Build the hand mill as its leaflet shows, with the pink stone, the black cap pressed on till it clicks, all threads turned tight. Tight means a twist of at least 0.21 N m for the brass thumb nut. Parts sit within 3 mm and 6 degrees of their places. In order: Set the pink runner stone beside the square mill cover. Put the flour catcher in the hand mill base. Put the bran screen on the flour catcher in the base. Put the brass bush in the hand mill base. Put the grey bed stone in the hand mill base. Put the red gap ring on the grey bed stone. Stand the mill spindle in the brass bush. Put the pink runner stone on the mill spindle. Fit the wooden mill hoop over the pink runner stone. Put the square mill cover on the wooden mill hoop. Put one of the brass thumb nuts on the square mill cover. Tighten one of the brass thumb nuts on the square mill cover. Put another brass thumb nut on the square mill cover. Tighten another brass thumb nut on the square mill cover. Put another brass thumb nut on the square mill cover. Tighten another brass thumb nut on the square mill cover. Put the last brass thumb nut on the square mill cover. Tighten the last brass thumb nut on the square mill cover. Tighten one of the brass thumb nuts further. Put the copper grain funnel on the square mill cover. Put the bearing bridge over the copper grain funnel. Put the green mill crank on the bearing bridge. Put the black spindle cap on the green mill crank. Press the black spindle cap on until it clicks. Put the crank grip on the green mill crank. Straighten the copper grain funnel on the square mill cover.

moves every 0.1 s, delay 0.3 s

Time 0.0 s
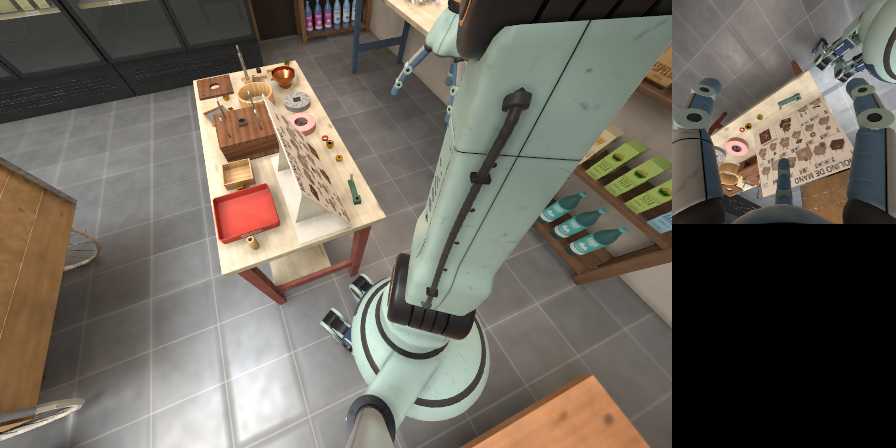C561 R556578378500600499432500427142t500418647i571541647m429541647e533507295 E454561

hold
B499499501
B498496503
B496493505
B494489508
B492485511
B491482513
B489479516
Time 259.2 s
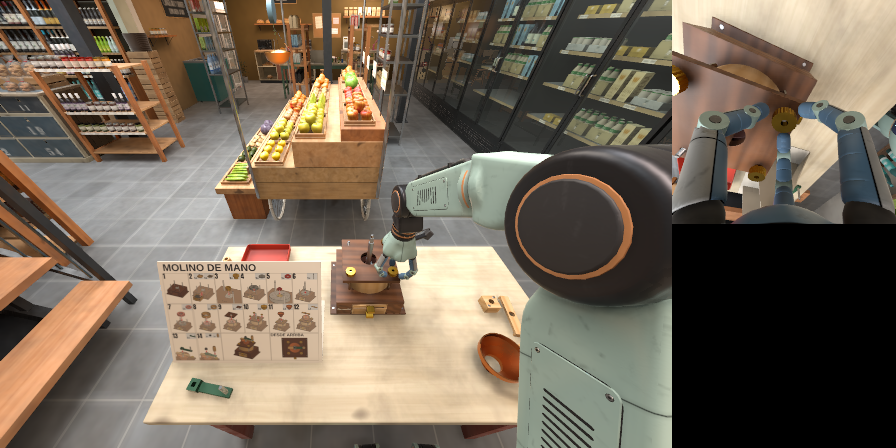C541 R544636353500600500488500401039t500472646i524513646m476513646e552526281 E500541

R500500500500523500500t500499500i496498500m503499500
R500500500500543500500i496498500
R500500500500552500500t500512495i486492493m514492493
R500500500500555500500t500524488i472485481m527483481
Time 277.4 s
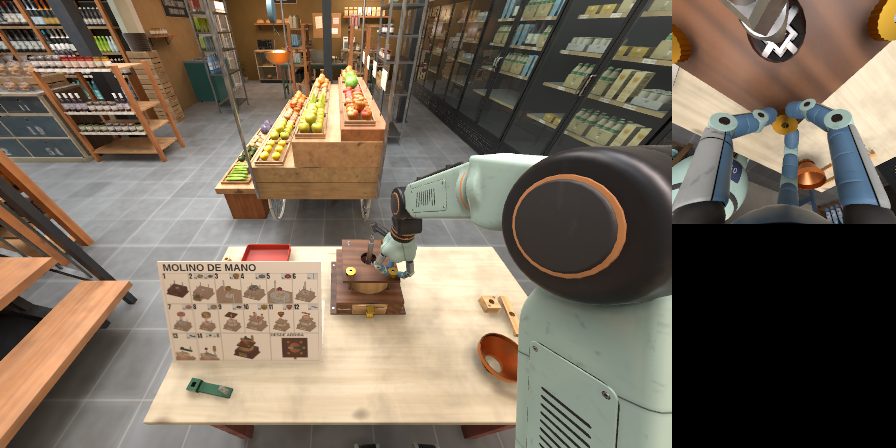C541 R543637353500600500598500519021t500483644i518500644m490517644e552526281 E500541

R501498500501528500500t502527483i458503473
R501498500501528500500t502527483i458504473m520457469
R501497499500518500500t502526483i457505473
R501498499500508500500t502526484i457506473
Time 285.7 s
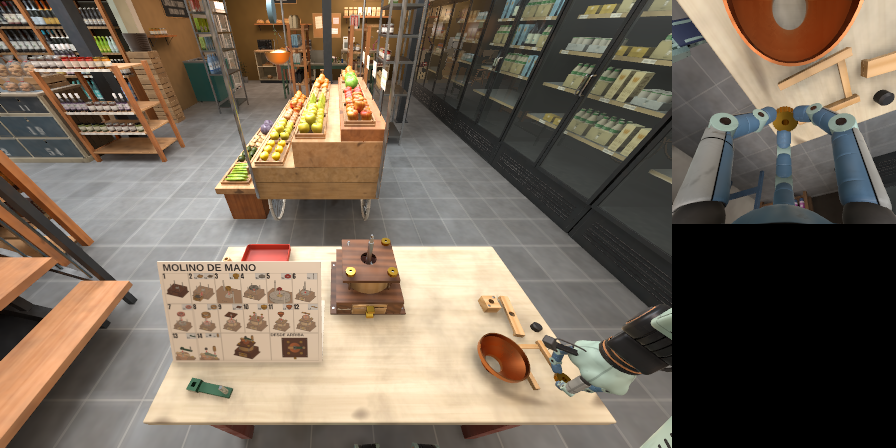C541 R636655293501600501582499558021t500482645i517510646m484509645e588524267 E500541

R462480530500468501500
R463481528500466501500
R465482527500466501500
R466483526500465500500
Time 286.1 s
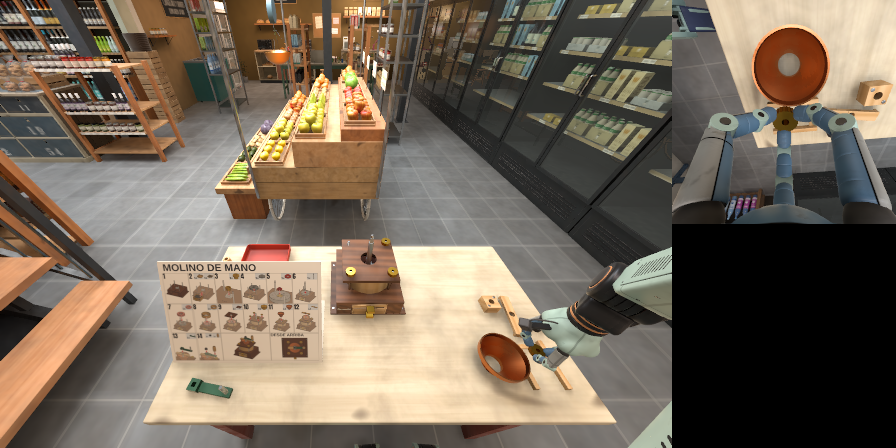C541 R620644304501600500554500584021t500482645i517510646m485509645e574518264 E500541

R467484525500466500500
R469485524500466501500
R469485524500466501500
R470484524500466501500
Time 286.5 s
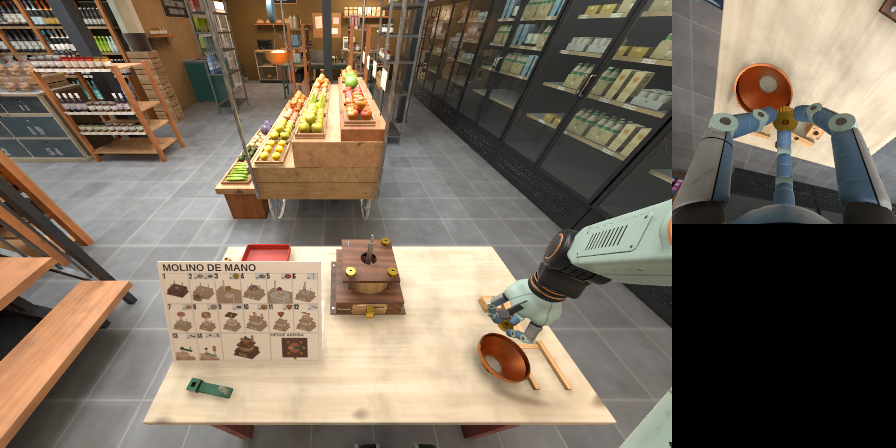C541 R604635316501600499505500600021t500482645i517510646m485509645e566516261 E500541

R470485522499466501500
R471486522499466500500
R471486522500466500500
R472485522500467501500i468481475
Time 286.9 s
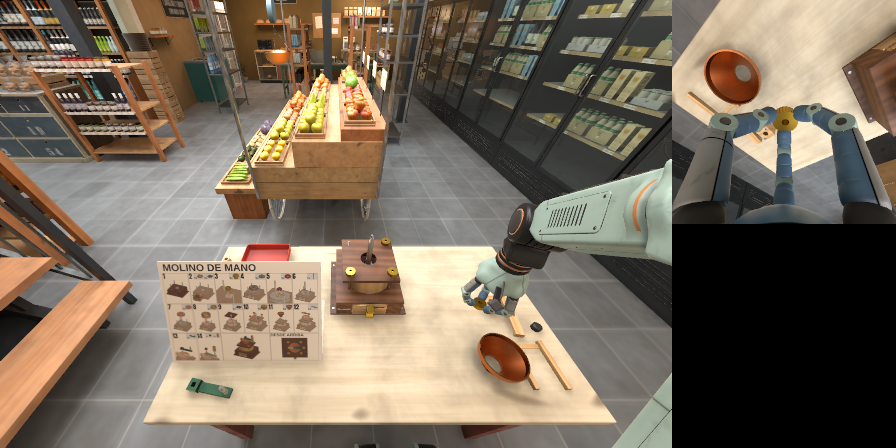C541 R590629326501600500455501589021t500482645i517510646m485509645e562516260 E500541

R472485522500467501500
R471485522500466501500
R471485521499466500500
R472486521499466500500
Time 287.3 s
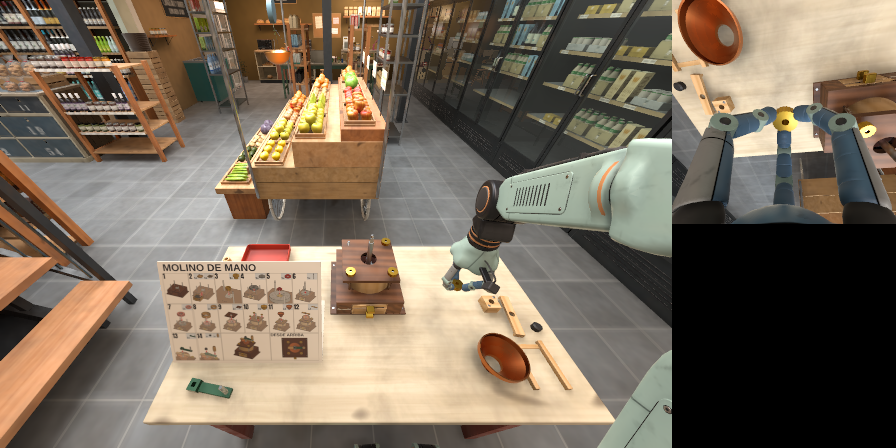C541 R578622336502600499417502555021t500482645i517510646m485509645e560516262 E500541

R471486523500466501500
R471485523500467501500i467481474m532486477
R470485522499467501500
R469485523499467500500
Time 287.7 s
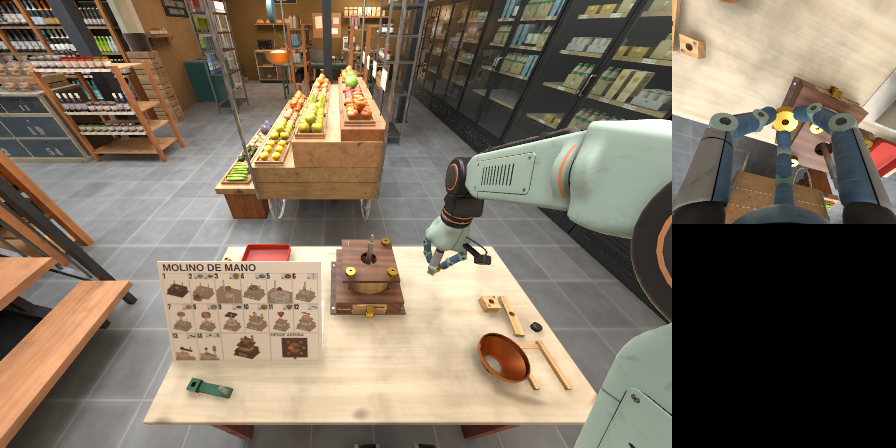C541 R565616345502600499400502506021t500482645i518510646m485509645e558518266 E500541

R469485524500466500500
R467486525500466501500
R467489525500467501500
R465493527499466501500
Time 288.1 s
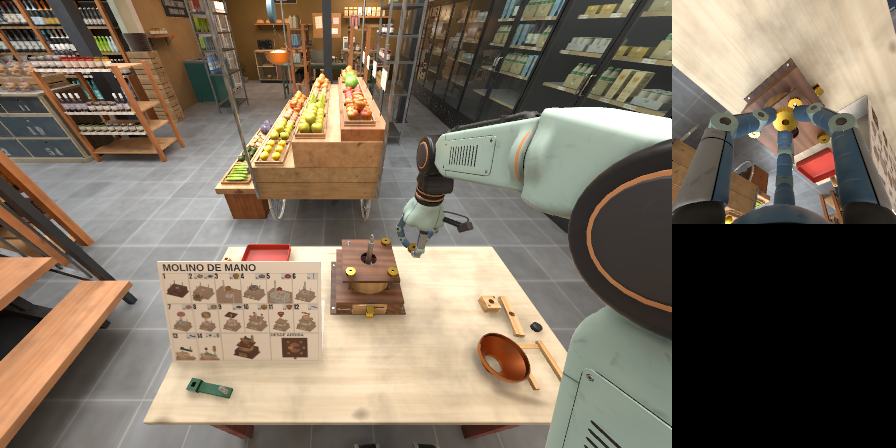C541 R551609355502600498410501456021t500482645i518510646m485510645e555521272 E500541

R463496529499466501500
R461499530500467500500
R459502531500468500500
R461512529500473501500
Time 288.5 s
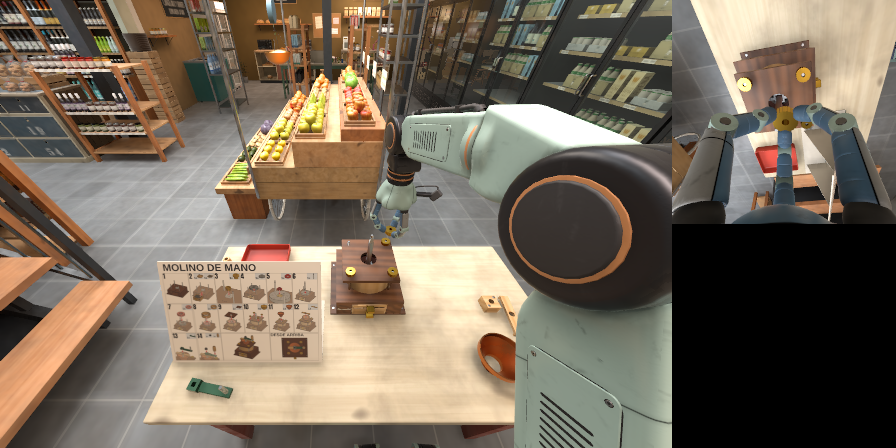C541 R536604366502600498444500417021t500482645i518510646m485510645e550527282 E500541

R466524526500479501500
R477535518500487501500
R489541509500494501500
R495535504501497501500
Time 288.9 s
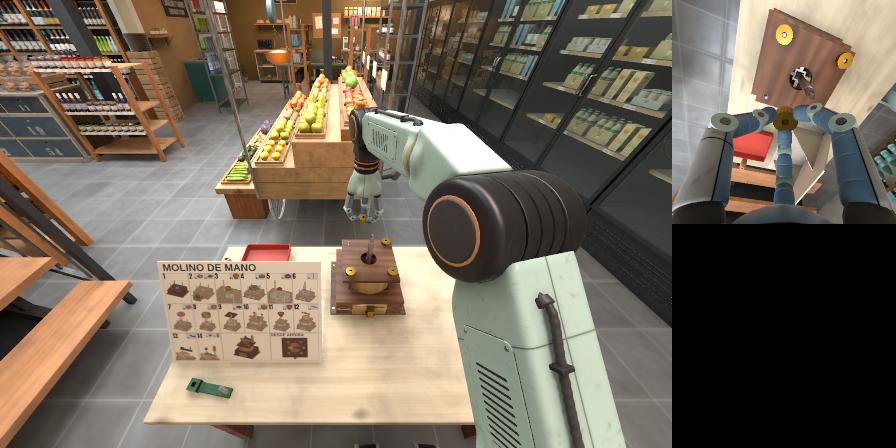C541 R519606378503600498488499401021t500482645i518510646m485510645e541540296 E500541

R497525502
R499513501
R500504500500500500500
hold
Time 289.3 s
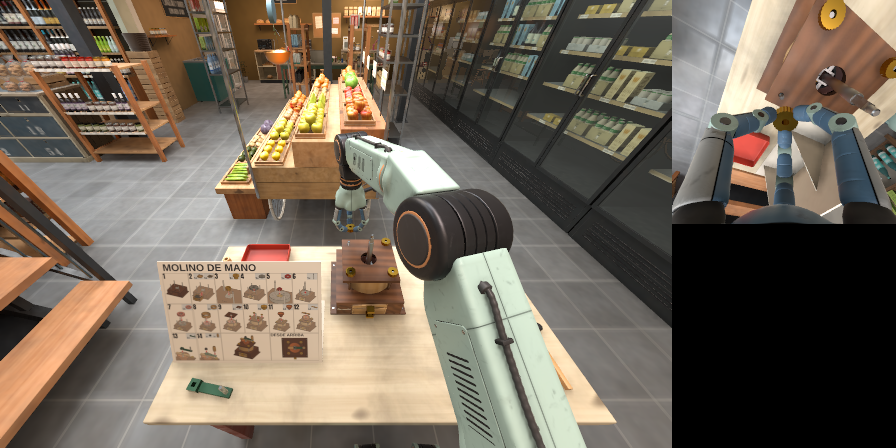C541 R512622384502600498502498400021t500482645i518510646m485510645e537549302 E500541

hold
hold
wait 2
R500509501t501524486i466482474m531485478
R499517501500500499500
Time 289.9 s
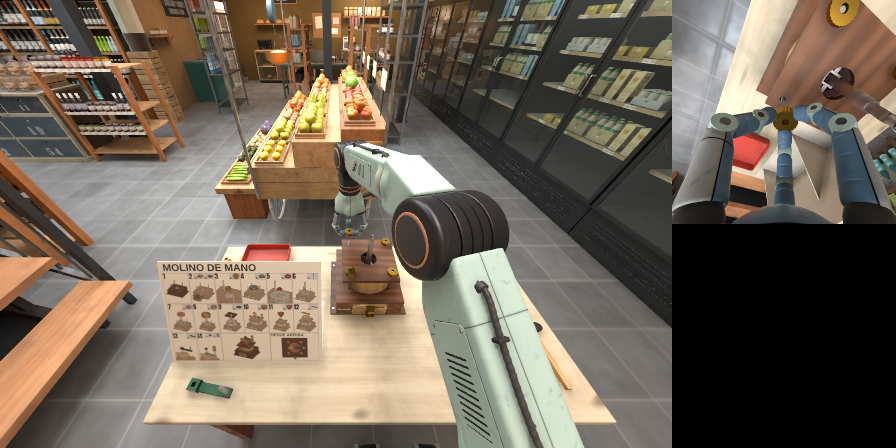C541 R511625384502600498502498400021t500482645i518510646m485510645e536550303 E500541

R499518501
R500514500
R501509499
Rt501523487
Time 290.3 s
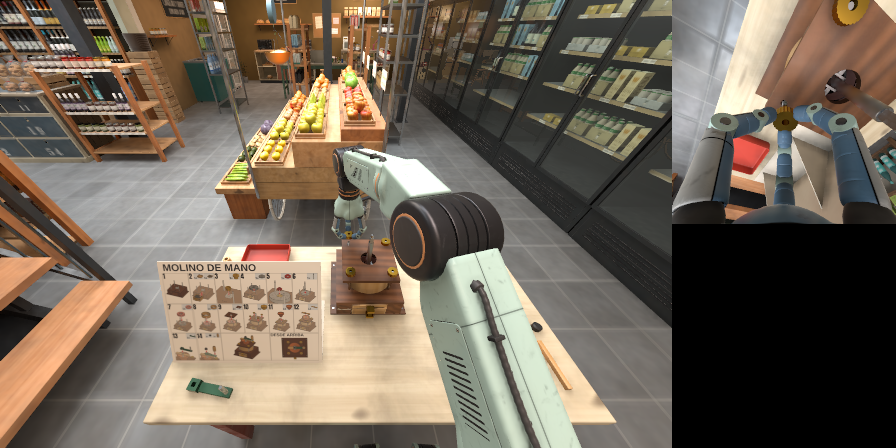C541 R511630384503600498502498400021t500482645i518510646m485510645e536551303 E500541

hold
hold
R500500501
hold
hold
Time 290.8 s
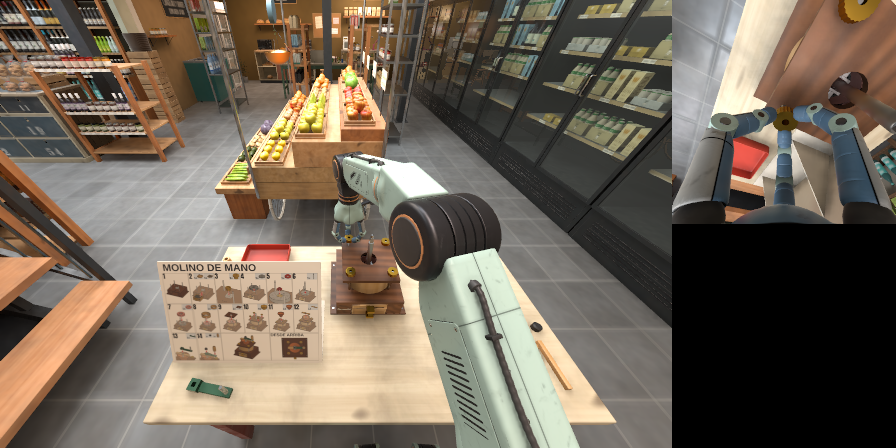C541 R511633384503600498502498400021t500482645i517510646m485510645e536551304 E500541

hold
R500503500
R501506500
R501505500
hold
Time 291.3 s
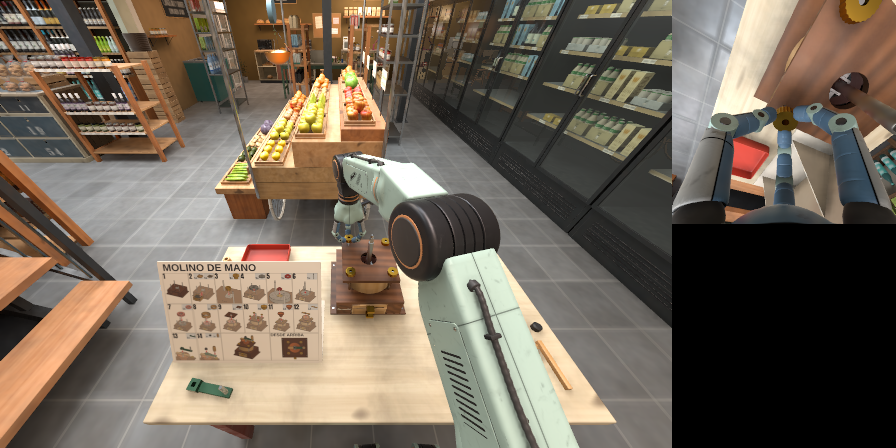C541 R511633384503600498502498400021t500482645i517510646m485510645e536552304 E500541

hold
R500502500
R500504500
R500503500
R500501500t501523487i466481473m530486479
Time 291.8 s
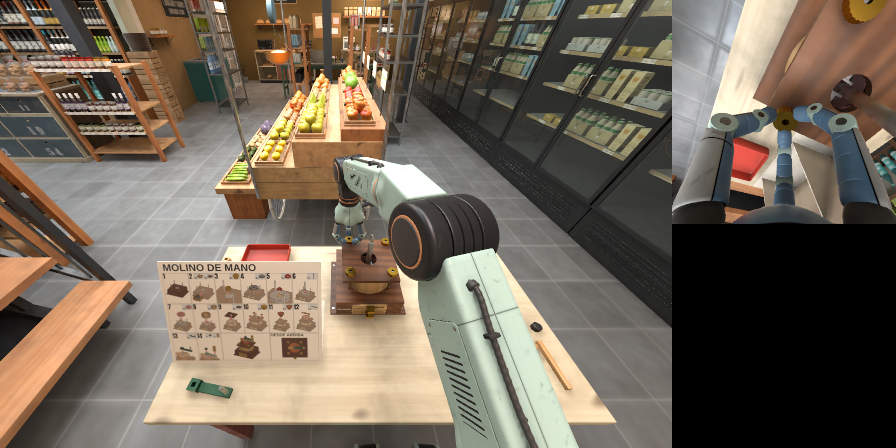C541 R512635384503600498502498400021t500482645i517510646m485510645e536552304 E500541

R500500500
hold
R500500500500504500500
R500500500500523500500
R500500501500543500500
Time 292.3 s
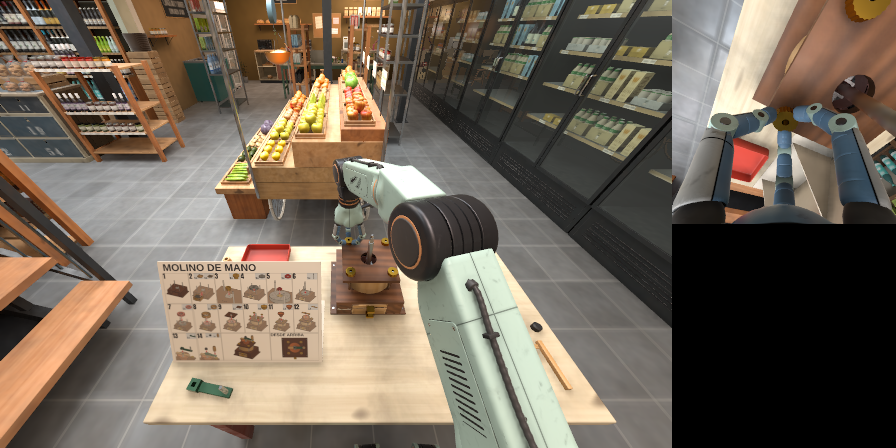C541 R511636384503600498502498400021t500482645i517510646m485510645e536552305 E500541

R501500501500552500500
R501500500500554500500
R500500500500554500500t501523487m530485479
R500500500500555500500t501523487
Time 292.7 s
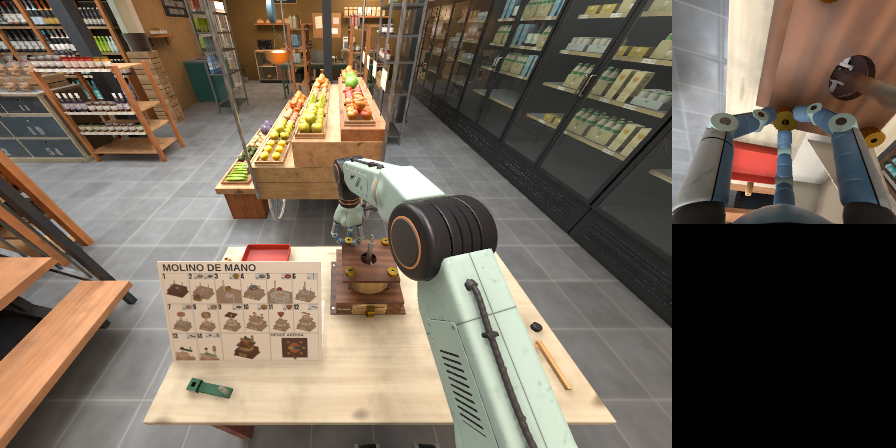C541 R511636384502600498468498405021t500482645i518510646m485510645e536553305 E500541

R500500500500555500500t501523487
R500500500500554500500t501523487
R500500499500554500500t501523487
R500500499500554501500t501523487
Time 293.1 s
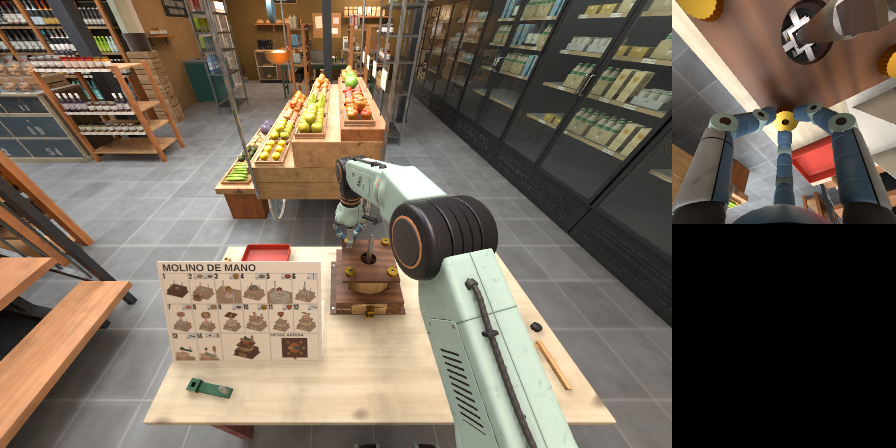C541 R512636384500600497409499459021t500482645i518510646m485510645e536553305 E500541

R499500499500554501500t501523487i465482471
R499500499500555500500t501523487
R499500499500555500500t501523487
R499500499500555500500t501523486i465481471
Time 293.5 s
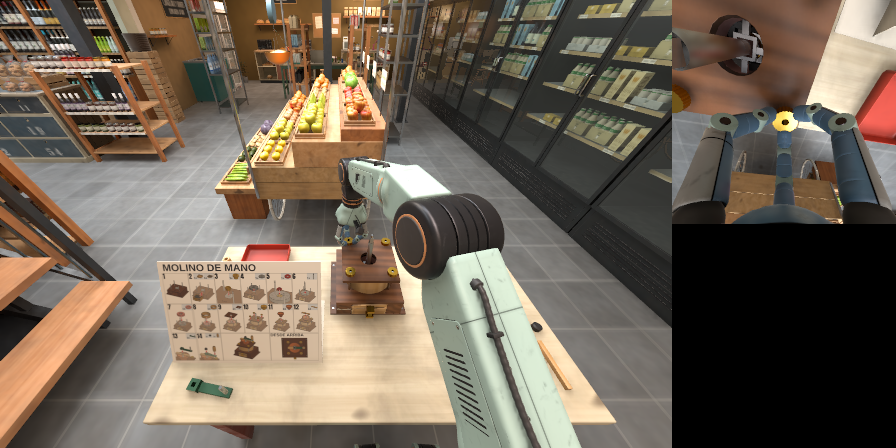C541 R512636384498600498408499538021t500482645i518510646m485509645e538552304 E500541

R499499499500554501500t501524486m532486478
R498499500500554501500t501524487
R498500500500554500500t501524486i465480470
R498500500500554500500t501524486
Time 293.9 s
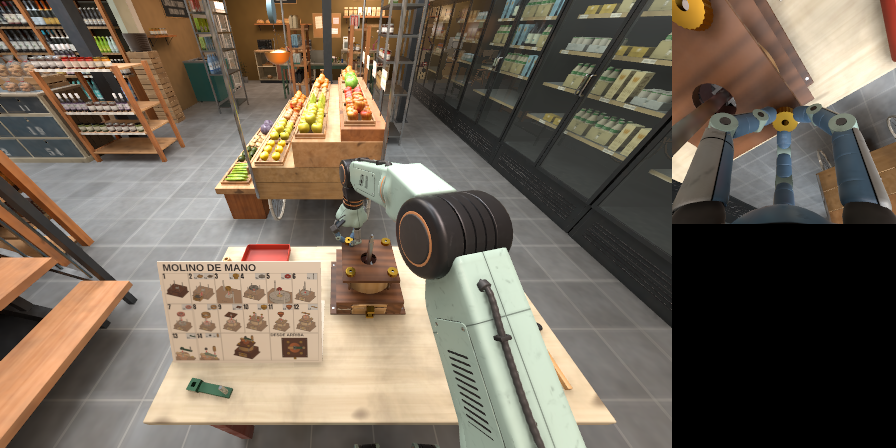C541 R512636384497600500466499594021t500482645i517510645m484509645e538550303 E500541

R498500500500554500500t501524487i466481472
R498500500501554500500t501523487
R498500500501554500500t501523487
R498500500500554501500t501523487
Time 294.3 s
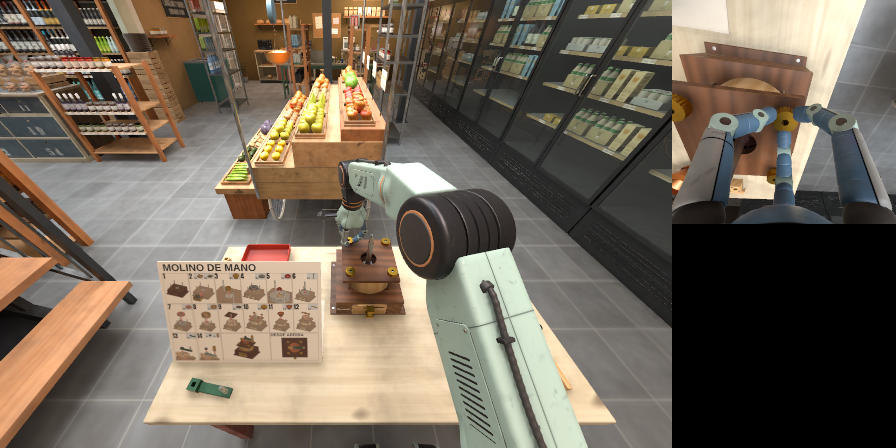C541 R512636383498600502546499589021t500482645i517510645m484509645e538549302 E500541

R498500501500555501500t501523487
R498500501500554500500t501523487m531486479
R498500501501555500500t501523487
R499500501501554500500t501523487
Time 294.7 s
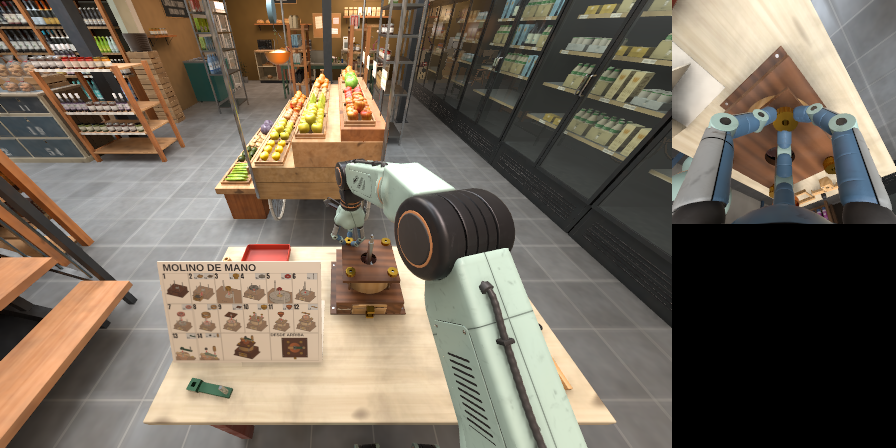C541 R512636383500600503596499527021t500482645i517510645m485510645e537549302 E500541

R499500501500554500500t501522487
R499500501500551500500t501523487
R499500501500532500500t501522487
R499499500500511500500t501523487
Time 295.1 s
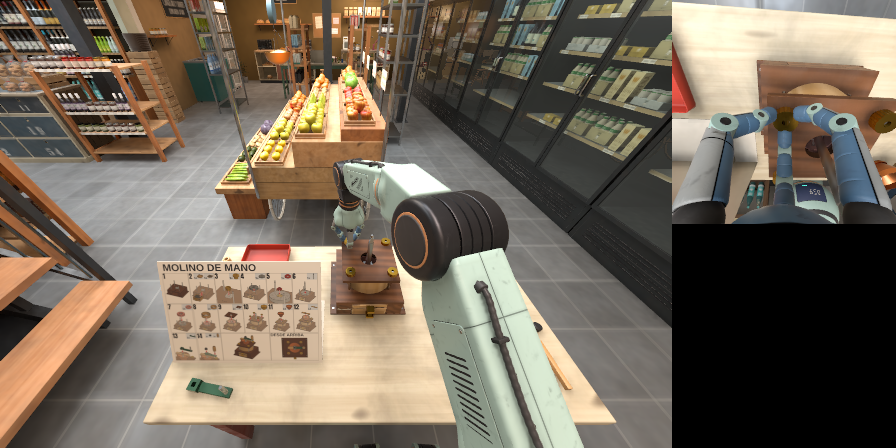C541 R511636384502600502585499448021t500482645i517510645m485510645e536550303 E500541

Rt501523487
Rt501523487i465481471m531485478
R500500500t501518491i471485480m524488485
Rt500506497i489494495m509496496
